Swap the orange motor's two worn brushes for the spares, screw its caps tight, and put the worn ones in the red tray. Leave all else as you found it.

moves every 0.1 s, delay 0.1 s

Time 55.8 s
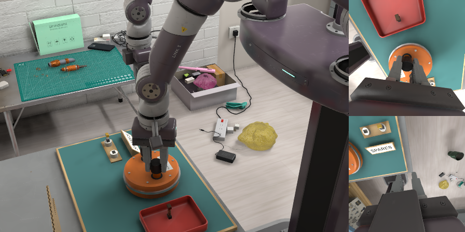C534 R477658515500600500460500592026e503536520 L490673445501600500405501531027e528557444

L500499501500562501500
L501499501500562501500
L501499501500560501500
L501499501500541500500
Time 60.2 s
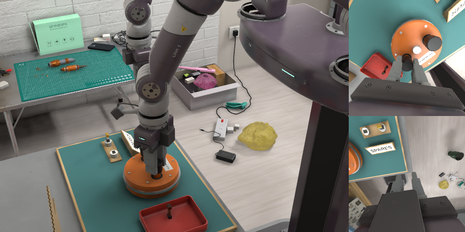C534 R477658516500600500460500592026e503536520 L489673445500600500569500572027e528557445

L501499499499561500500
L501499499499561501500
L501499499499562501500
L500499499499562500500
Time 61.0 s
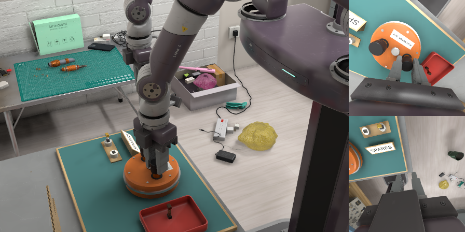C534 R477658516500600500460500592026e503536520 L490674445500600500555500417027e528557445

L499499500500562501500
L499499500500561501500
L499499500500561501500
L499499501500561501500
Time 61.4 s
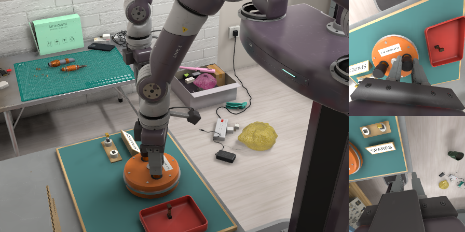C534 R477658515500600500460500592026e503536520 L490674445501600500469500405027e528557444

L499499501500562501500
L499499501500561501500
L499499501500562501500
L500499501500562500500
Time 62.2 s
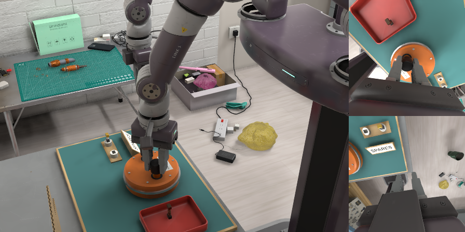C534 R477658515500600500460500592026e503536520 L490674445501600500415500552027e528557444

L501499501500561500500
L501499501500560500500
L501499501500542500500
L501499501500518500500
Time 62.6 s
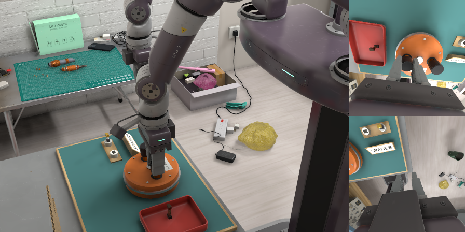C534 R477658516500600500460500592026e503536520 L489674445501600500476500597027e528557444

hold
hold
L502499501500499500510
L502499501500499500509
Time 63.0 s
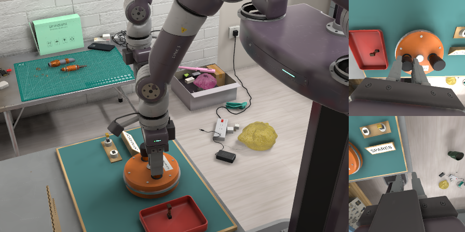C534 R477658515500600500460500592026e503536520 L490674445501600500480500598037e528557445

hold
L501499500
L501499499500499500506
L501499499500483501500
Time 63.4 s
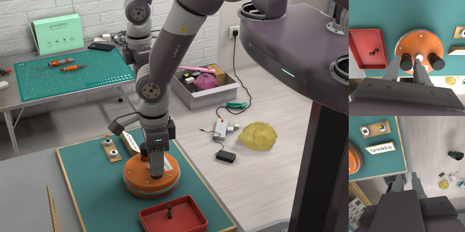C534 R477658516500600500460500592026e503536520 L490674445501600500479500598042e528557445

L501499499500463501500
L501499500500452500500
L501499500500449500500
L501499500500449500500
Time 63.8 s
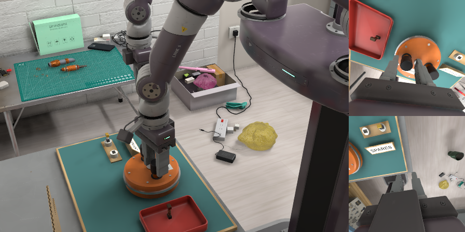C534 R477658516500600500460500592026e503536520 L489674445500600500426500567042e528557445

L501499500500449500500
L501500500501448500500
L501500500501448500500
L502499499500448500500
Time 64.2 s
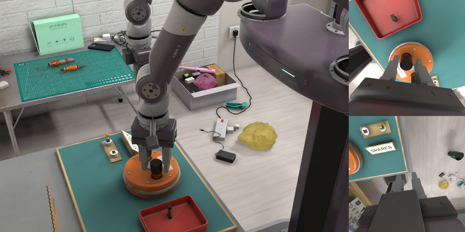C534 R477658516500600500460500592026e503536520 L489674445500600500400500498042e528558444

L501499499500449500500
L501499500500448500500
L501499500500450500460
L501499500500466500460
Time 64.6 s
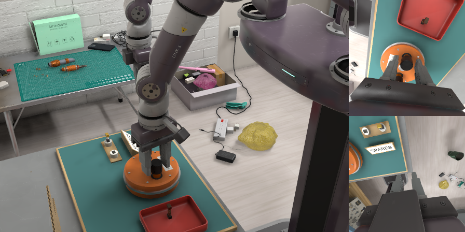C534 R477658516500600500460500592026e503536520 L489674445500600500428500431028e528557445

L501499500500486500472
hold
L501499500500501500500
L501499500500519500500
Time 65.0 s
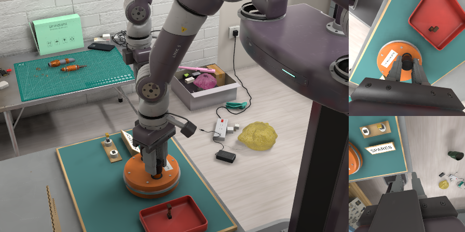C534 R477658516500600500460500592026e503536520 L489674445500600500437500422027e528557445

L501499500500542500500
L501499500500555500500
L501499500500558500500
L501499499500558500500
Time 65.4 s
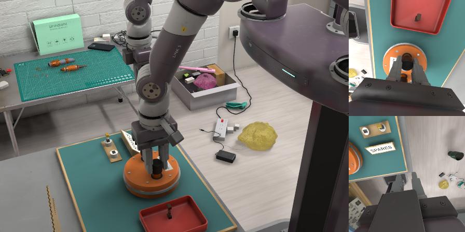C534 R477658516500600500460500592026e503536520 L490674446500600500402500481027e528557445

L501499499500558500500
L500499499500549500500
L500499499500538500500
L500499499499531500500
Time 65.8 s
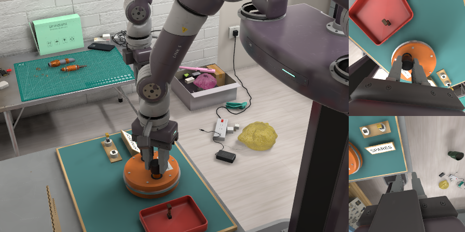C534 R477658516500600500460500592026e503536520 L490674445500600500414500550027e528557444

L500499499499528500500
L500499500500528500500
L500499500500528500500
L500499500500520500500
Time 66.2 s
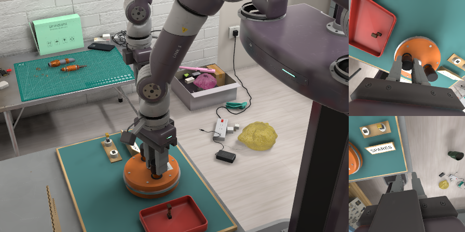C534 R477658515500600500460500592026e503536520 L490674445501600500440500580027e528557445

L500499500
L500499500500503501500
hold
hold
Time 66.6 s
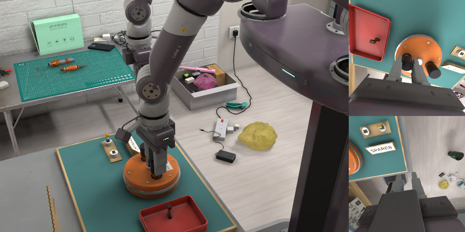C534 R477658516500600500460500592026e503536520 L490674445500600500446500584027e528557444

L500499500500501500517
hold
hold
hold
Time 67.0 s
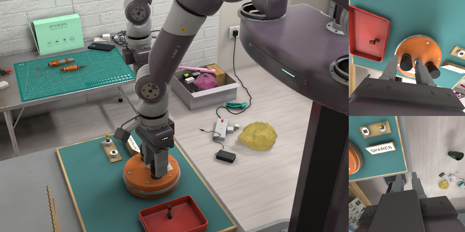C534 R477658516500600500460500592026e503536520 L489674445501600500447500585044e528558445

L502499500
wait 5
L502499499
hold
hold
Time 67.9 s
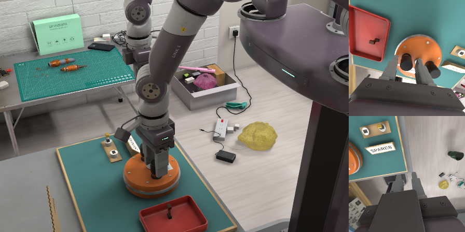C534 R477658516500600500460500592026e503536520 L490674445501600500447500585044e528557444

hold
L501490500
L501480502500501500500
L497476511500509500500
